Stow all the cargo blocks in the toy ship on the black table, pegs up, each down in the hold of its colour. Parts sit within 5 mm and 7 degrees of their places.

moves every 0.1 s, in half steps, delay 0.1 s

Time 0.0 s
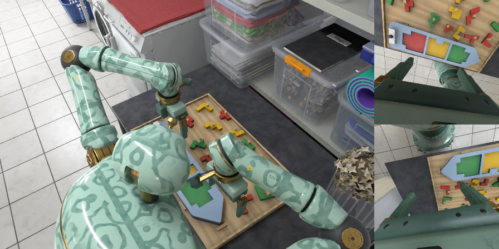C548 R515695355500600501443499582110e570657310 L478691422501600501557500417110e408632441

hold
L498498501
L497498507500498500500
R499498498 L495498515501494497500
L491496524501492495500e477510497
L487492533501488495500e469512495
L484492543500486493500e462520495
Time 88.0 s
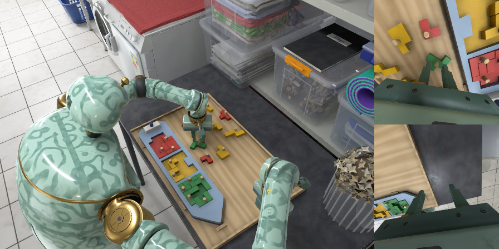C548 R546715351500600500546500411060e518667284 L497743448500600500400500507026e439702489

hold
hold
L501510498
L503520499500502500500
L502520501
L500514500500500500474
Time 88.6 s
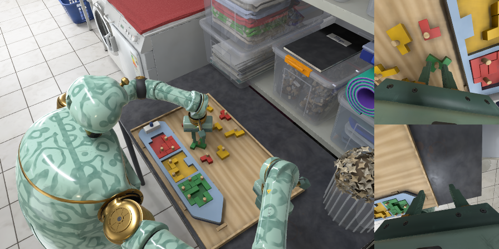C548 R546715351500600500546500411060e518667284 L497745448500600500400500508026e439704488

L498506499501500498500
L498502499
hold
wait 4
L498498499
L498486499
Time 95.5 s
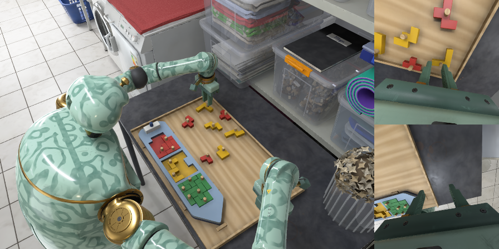C548 R546715351500600500546500411060e518667284 L508739501500600499438501578026e437694494

L502524513503490499500
hold
hold
hold
hold
L497510501500498500500
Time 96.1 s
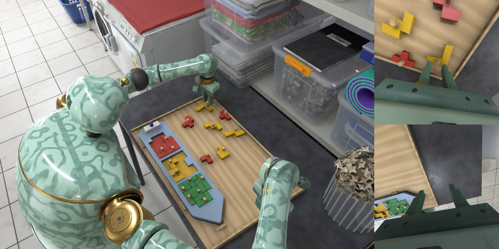C548 R546715351500600500546500411060e518667284 L508742503500600500435500576026e437696493

L496520502
L496520502
L498514499500500500475
L500506500
L500502500
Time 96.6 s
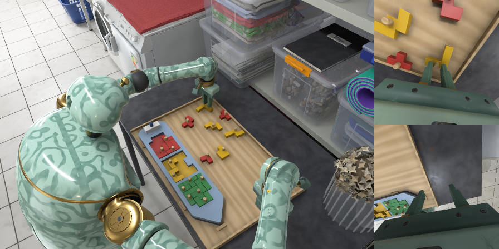C548 R546715351500600500546500411060e518667284 L508746503500600500434500575011e437698493

hold
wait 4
L498500499
L498490499
L498474499
L498444496501498498500
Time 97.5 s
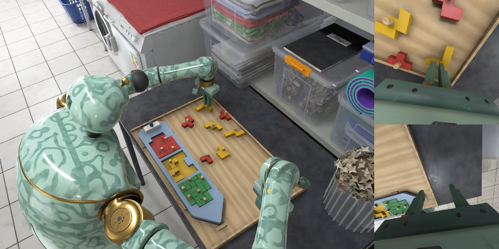C548 R546715351500600500546500411060e518667284 L508744503500600500434500575010e436696493

L492428486500494500500
L475436455499480502500
L456458424499466502500
L444480405499454502500
L441494399496448502500
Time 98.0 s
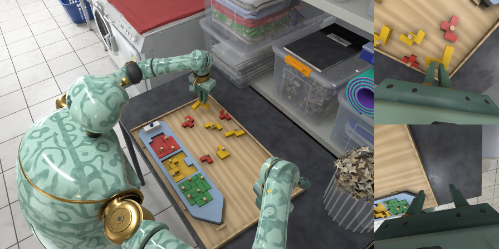C548 R546715351500600500546501411060e518667284 L500731489501600501418500557010e429690500

L441500399496448502500
L439502398498446503500
L441500399498446503500
L443500400496446502500e504482500
L441500399496446502500e512482495
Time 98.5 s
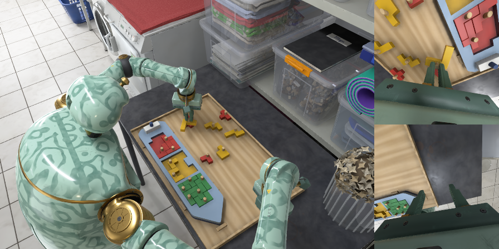C548 R546715351500600500546500411060e518667284 L485731462501600501401501510010e426684503

L441500399498446503500e524476491
L442498397499446502500
L443502400499448502500
L448504410499452502500
L456508424499458502500
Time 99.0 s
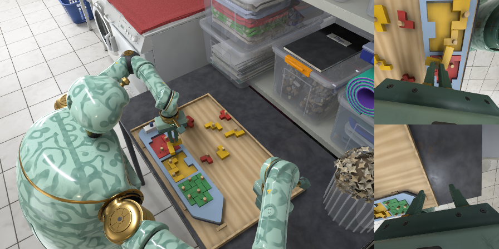C548 R546715351500600500546500411060e518668284 L471731435501600501407501462010e435676498

L470512448499470502500
L483514469497482501500
L492510486
hold
hold
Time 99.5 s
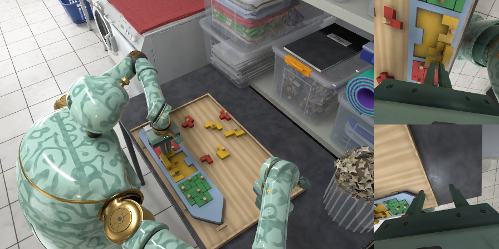C548 R546715351500600500546500411060e518668284 L466734427500600500414500448010e439676495

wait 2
L501512498
L502526497
L501530498
L500528500e498530499
L500522500e498526499
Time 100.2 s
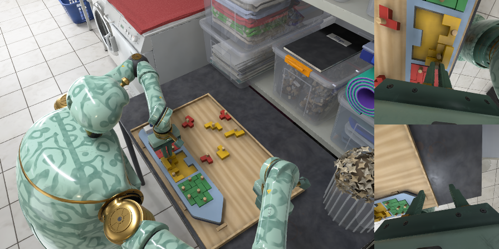C548 R546715351500600500546500411060e518668284 L467740427500600500414500448010e440681494

L498518499e498518499
L498510499
hold
hold
L500500500500500500510
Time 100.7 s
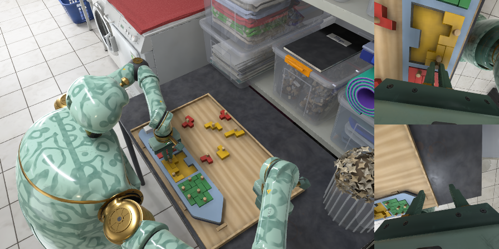C548 R546715351500600500546500411060e518668284 L467743427500600500414500448010e439684494

L500500500500500500509
hold
L497500501
L497496501
L498484499
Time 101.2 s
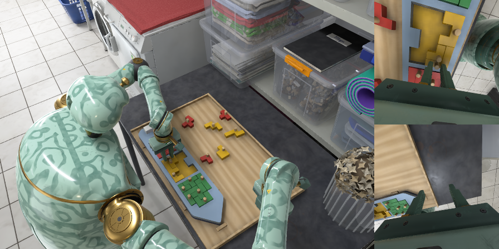C548 R546715351500600500546500411060e518668284 L467743427500600500414500448019e439684494

L502470504
L510462527500498500500
L519460555500496500507
L527474581500494500500
L534492596500490500500
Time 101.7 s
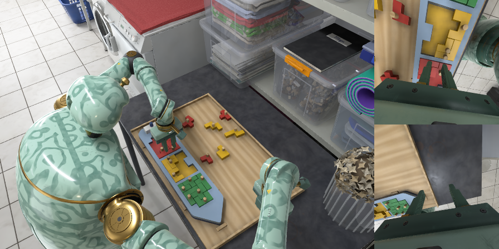C548 R546715351500600500546501411060e518668284 L471734438501600500416500446026e432677500

L536500604502490501500
L535500606502490501500
L537500607501488498500
L536504604501488498500e468518511
L534518596501490498500
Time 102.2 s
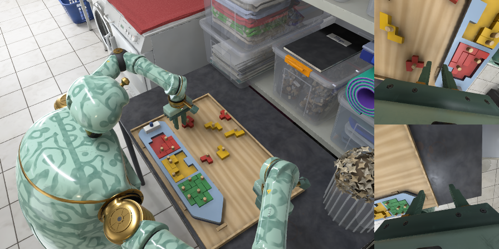C548 R546715351500600500546500411060e518668284 L481735467500600499422499438026e419680506

L531532583501492498500
L518534552503494499500
L508530523503496499500
L502518504
hold
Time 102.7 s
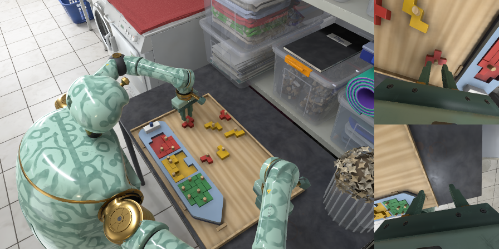C548 R546715351500600500546500411060e518668284 L485742480500600500425500434026e417685506

hold
hold
L501510503500498500500
L501522503
L500522500
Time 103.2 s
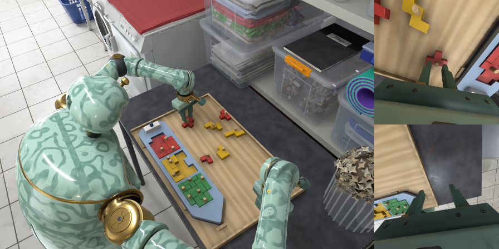C548 R546715351500600500546500411060e518667284 L485745480500600500426500433026e417687506

L500514500500500500474
L500506500
hold
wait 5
L498496499
L498486499
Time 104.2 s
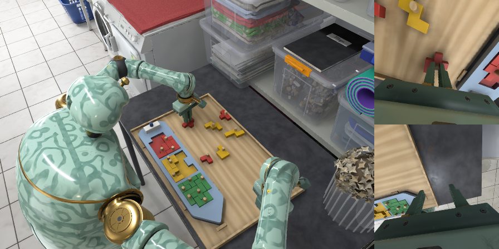C548 R546715351500600500546500411060e518668284 L485747480500600500425500433010e418688505

L498470499501502498500
L495444497501508498500
L487426490500520500500
L468438475499548502500
L451462457499574502500
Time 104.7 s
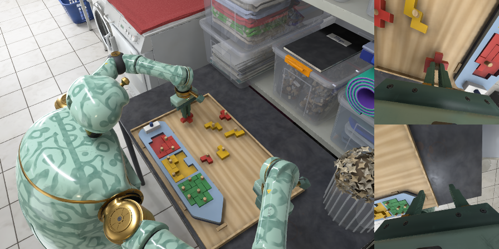C548 R546715351500600500546500411060e518667284 L483734479501600500418501443010e415681507

L442482452500584500500
L440494449500586500500
L438498448500588500500
L438500448501588503500
L439502446501588503500
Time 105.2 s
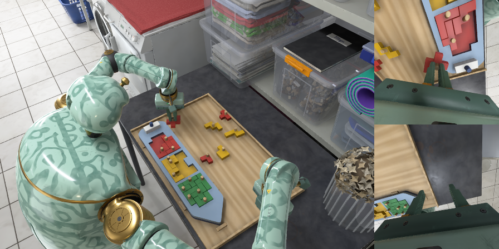C548 R546715351500600500546501411060e518668284 L468731465501600500402501519010e409683508

L441504447499588502500
L442506452497582501500
L450510459500570500500
L466512471500552500500
L482512483499532502500
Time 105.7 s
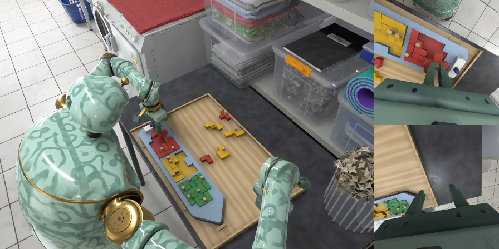C548 R546715351500600500546500411060e518668284 L453733453501600501440500580010e408687508

L492508493499514502500
L498502499500504500500
hold
hold
hold
L500516500
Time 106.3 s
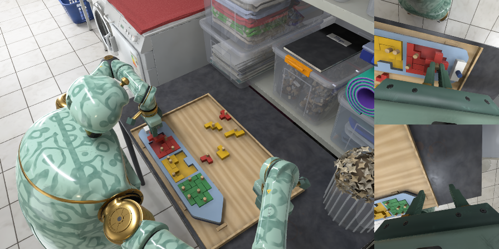C548 R546715351500600500546500411060e518668284 L452734451500600500449500586010e408689508

L500530500
L500532500
L501528498
L499524497e493528496
L498518499
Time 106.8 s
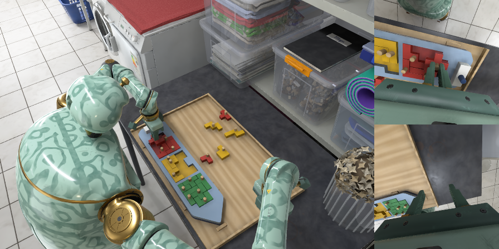C548 R546715351500600500546500411060e518667284 L452741452500600500448500586010e407695507

hold
L498502499
hold
L500500500500502500500
hold
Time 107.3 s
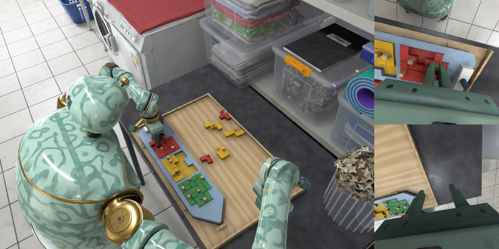C548 R546715351500600500546500411060e518667284 L452743451500600500449500586010e406697507

hold
L500498500499500497510
L498498499498500499509
L498498499500500500500
L500484500
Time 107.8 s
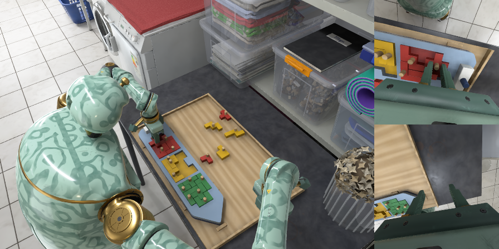C548 R546715351500600500546500411060e518668284 L452743452500600500449500586019e406697507

L504470498
L528460488500504500500
L557462478500510500507
L583476469500518500500
R500500500 L597490464500526500500
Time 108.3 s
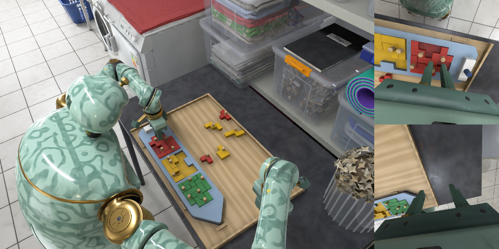C548 R546715351500600500546500411060e518667284 L461735448500600500454500589026e420691504

L605496459500528500500
L605500459501528498500
L606500457499528497500e581522436
L605504459499528497500
L598516462499528497500
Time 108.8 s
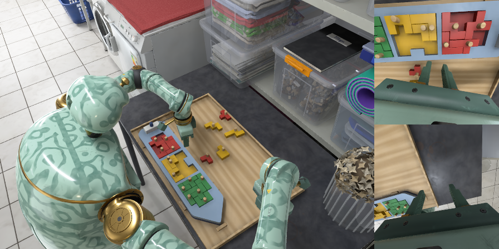C548 R546715351500600500546500411060e518667285 L490735437499600500479500598026e444695487

L584530468499524497500
L554534478500518496500
L525532489500512496500
L508520498
hold
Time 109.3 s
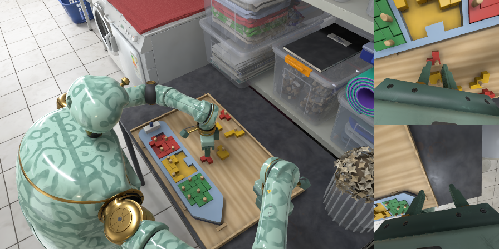C548 R546715351500600500546500411060e518667285 L505742431500600500496500600026e451702476

hold
hold
L497500501500500500500
hold
L499508502
L498518503
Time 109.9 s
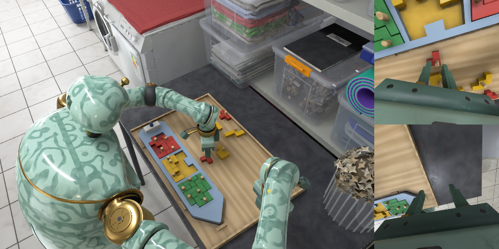C548 R546715351500600500546500411060e518667284 L505744431500600500496500600026e451703476

L499518502
L498514499500500500474
L498508499
hold
hold
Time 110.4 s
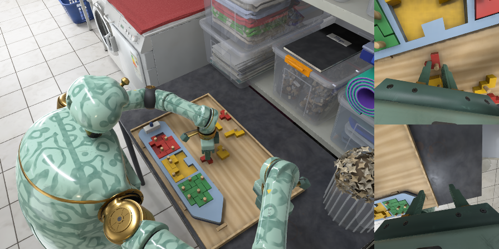C548 R546715351500600500546500411060e518667284 L505747432500600500496500600012e450706476

hold
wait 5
L500496500
L500486500
L498470499500498500500
L495446501500496500500
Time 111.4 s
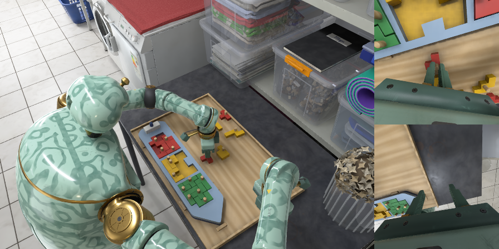C548 R546715351500600500546500411060e518667284 L505745432500600500496500600011e450703477

L484428507500490500500
L455438522500462500500e480444546
L424460539499432502500e454450568
L407482548498418503500e436456574
L405494549500414504500e427462571
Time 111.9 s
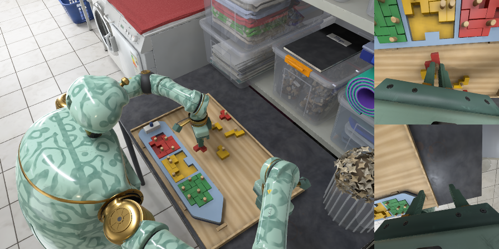C548 R546715351500600500546501411060e518668284 L494731438502600500461501592011e442689491

L403498548500412504500e419466564
L405500549501412503500e417468556
L404500550501412503500
L405502549499412502500
L413506542499420502500
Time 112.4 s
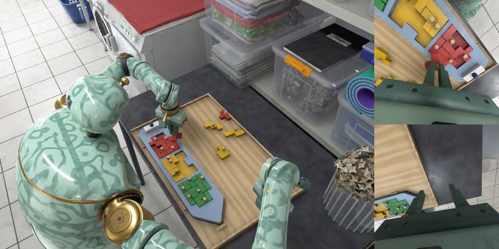C548 R546715351499600500546501411060e518668284 L468731451501600500406501533011e417681506

L423510536500430504500
L448514525500450504500
L473514514500470500500
L488510505500484500500
hold
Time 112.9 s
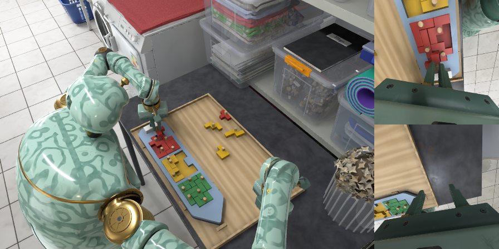C548 R546715351500600500546501411060e518668284 L454734458501600500401501485011e403680510

hold
hold
hold
L497514501
L497530501
L497534501
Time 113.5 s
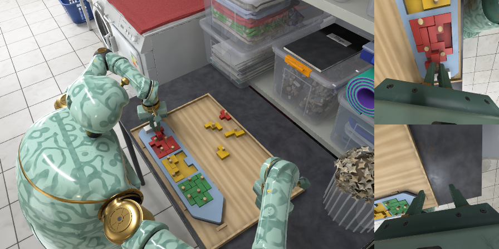C548 R546715351500600500546500411060e518668285 L454736458500600500401500485011e403682510

L498530499
L498522499
L498520499
hold
L500502500
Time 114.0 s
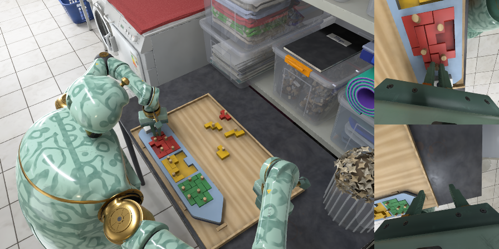C548 R546715351500600500546500411060e518668285 L453743458500600500401500485011e402686509

hold
hold
L500498500500502500510
L500498500500502500509
L498496499
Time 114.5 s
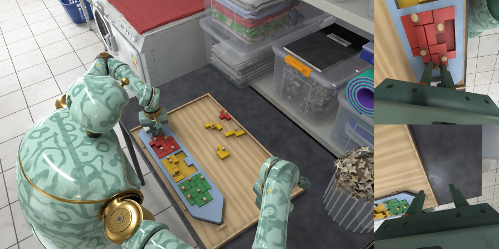C548 R546715351500600500546500411060e518668285 L454743458500600500401500486019e402686509

L498482499
L504468500500498500500
L533462503500494500500
L567464504500490500506
L592476505500482500500
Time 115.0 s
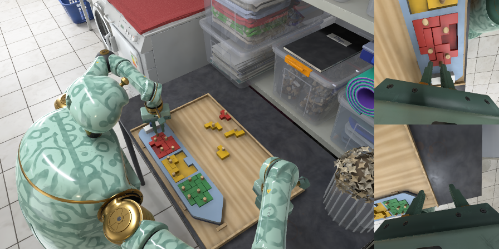C548 R546715351500600500546500411060e518668284 L461736459500600500402500481026e409681509

L605490506500472500500
L612498507500468500500
L613500508501468498500
L614500506501468498500
L612500507501468498500
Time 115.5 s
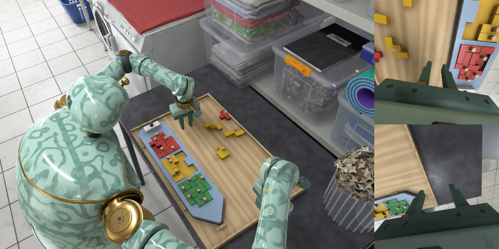C548 R546715351500600500546500411060e518668285 L491734461499600500411499455026e431679500

L612500507501468498500
L612500507502468497500
L614500506502468497500
L613502505502468497500
L598510506500472496500
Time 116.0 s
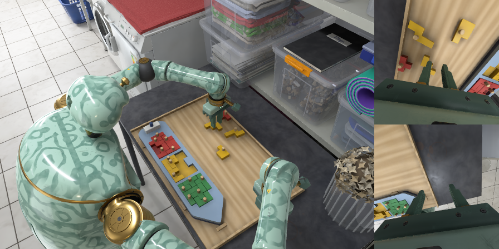C548 R546715351500600500546500411060e518668285 L522735463499600500428499430026e453679481

L584520507500476496500
L564530505502478497500
L538534502504484498500
L518528501502490497500
L505516503
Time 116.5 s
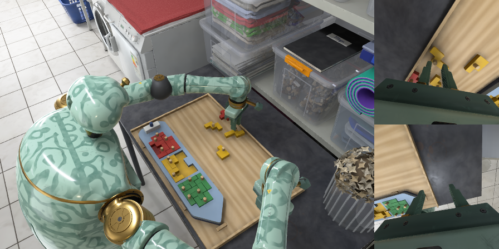C548 R546715351500600500546500411060e518668285 L536742463500600500442500419026e464683462

L501504503501498498500
hold
hold
L498510503
L496520507
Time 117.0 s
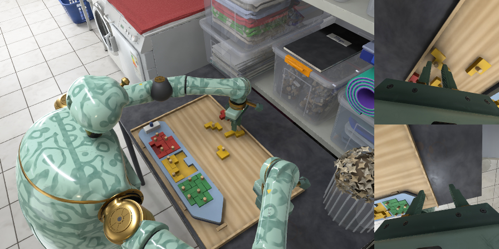C548 R546715351500600500546500411060e518668284 L536743464500600500442500418026e464684462

L497520505
L499514502500500500475
L500508500
hold
hold
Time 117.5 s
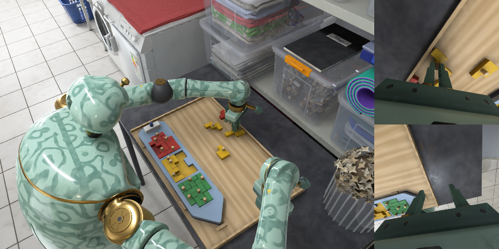C548 R546715351500600500546500411060e518668284 L536747465500600500442500418011e464685461

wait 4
L498498499
L498486499
L498470499
L496444495500504500500
L488426489500512500500
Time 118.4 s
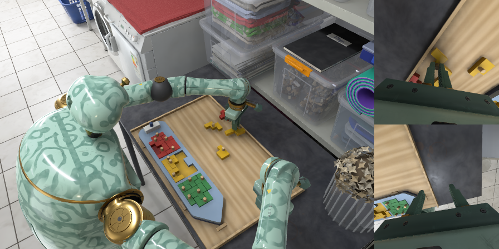C548 R546715351500600500546500411060e518668284 L536740464500600500441500419011e463682464

L469436470500540500500
L450460450499570502500
L443482444499584502500
L444494442499586502500e477506535
L443498444499588502500
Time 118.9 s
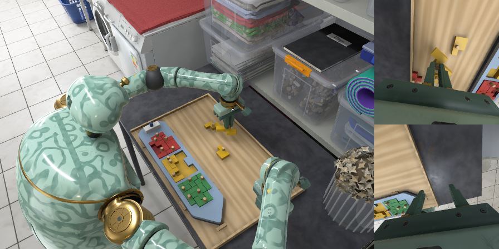C548 R546715351499600500546501411060e518668284 L525731452501600500406501467011e456680477

L444498445499588502500
L445500443499590502500
L445502443499590502500
L445500443502588501500
L445500443500588500500
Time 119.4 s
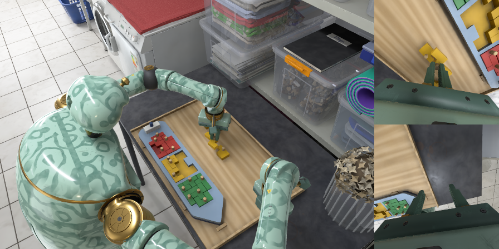C548 R546715351499600500546501411060e518668284 L510731437501600501412500548011e453685480

L445500443499588502500
L446500446499586502500
L447500444500588500500e504528486
L447500444500588500500e506528482
L445500443500586500500e509526480
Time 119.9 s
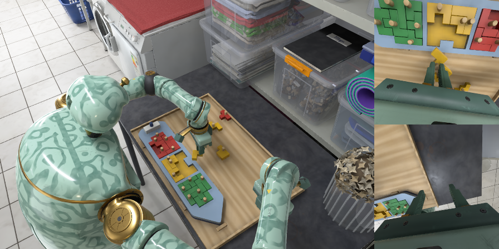C548 R546715351500600500546500411060e518667284 L496731422501600500477500597011e453691478

L449502445500584500500e510526478
L451506449499580502500e510526476
L458510457501570503500e508526475
L472512472500548500500
L484512484500528500500
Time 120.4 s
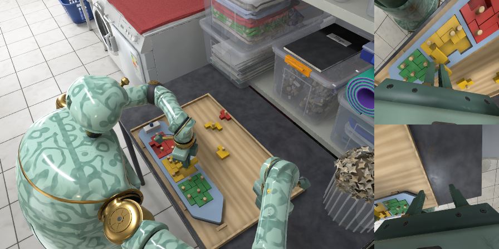C548 R546715351500600500546500411060e518667284 L484733409500600500543500590011e455698472

L492508493500514500500
hold
hold
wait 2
L501516498500498500500
L501532498
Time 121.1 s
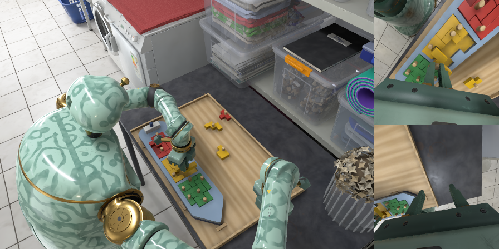C548 R546715351500600500546500411060e518667284 L484734408500600500548500588011e455701471

L499534497
L498528499
L500522500
L500516500
L498510499
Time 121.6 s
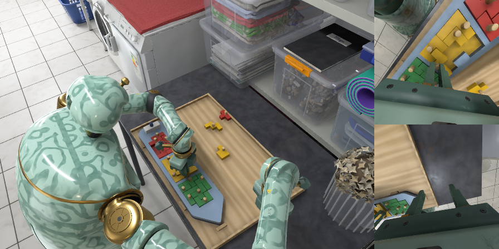C548 R546715351500600500546500411060e518667284 L484743408500600500548500588011e452708470

hold
hold
L500500500500500500510
L500500500500500500509
hold
